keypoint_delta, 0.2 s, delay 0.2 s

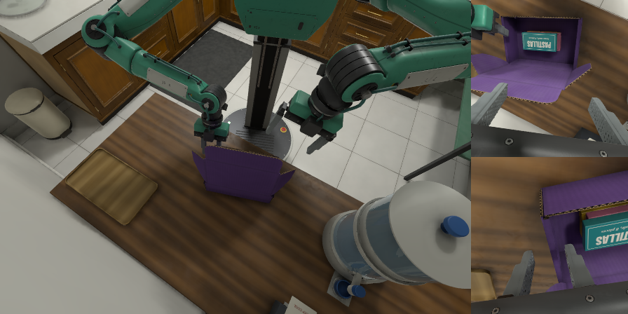R -69 703 385, -7 93 -37, 98 -1 -21, 40. L 151 461 291, -27 96 -2, 91 25 -34, 106. Base. Camera 806, 2 89 46, 100 -3 0

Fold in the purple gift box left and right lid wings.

R493412504498510516541500512 L500500501 B500500500
